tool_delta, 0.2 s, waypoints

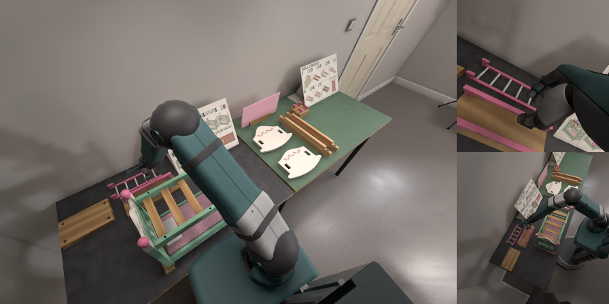R -381 732 475, -19 96 -18, -49 7 87, 34, tips 15 22 125, 21 71 126, 5 71 126. Base. Camera 895, 0 77 64, 100 0 0

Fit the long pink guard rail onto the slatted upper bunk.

R512517543495497489500t500500500 B500500500
